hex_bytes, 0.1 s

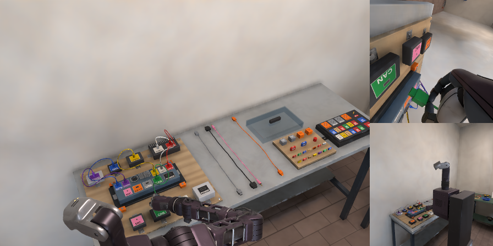R -188 1196 896, -32 40 86, -94 -4 -33, 0, tips 14 30 91, 16 44 92, 5 38 52, -8 36 47, -18 35 43. Base. Camera 1311, -4 65 75, 100 6 0

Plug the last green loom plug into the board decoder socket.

85A80A8557A68007F7FFC800800800800800800800800800800800800800800800800800800
